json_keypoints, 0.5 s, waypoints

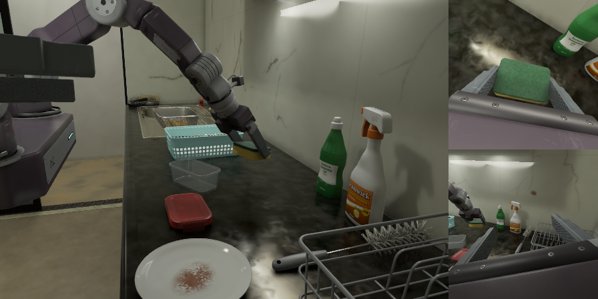R 248 -400 354, 96 28 -7, 28 -92 29, 110. L 618 42 132, 56 19 -80, 34 -94 1, 93. Camera 302 -736 377, 28 92 -29, 96 -28 2
{"right": {"points": [132.7, -433.5, 362.2, 229.3, -340.9, 335.5, 266.1, -460.0, 372.7]}, "left": {"points": [550.3, 19.0, 229.0, 637.0, -11.7, 133.3, 598.7, 95.1, 131.6]}}

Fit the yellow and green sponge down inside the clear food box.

{"right": {"points": [132.5, -433.5, 362.3, 229.3, -341.1, 335.4, 266.0, -460.0, 372.7]}, "left": {"points": [470.6, 84.6, 236.7, 544.9, 69.6, 132.6, 502.6, 153.0, 132.3]}}
